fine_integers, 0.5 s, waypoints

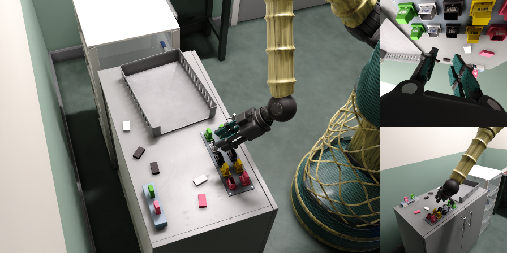R 737 -238 118, 52 -46 -72, 66 75 0, 36. Base. Camera 1398 350 1264, -41 -47 -78, -77 64 2
73654,-23773,11814,8519,22498,-3472,3596,0,0,0

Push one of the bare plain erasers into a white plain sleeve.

81324,-37020,13361,15442,19196,-6371,3596,2,0,2
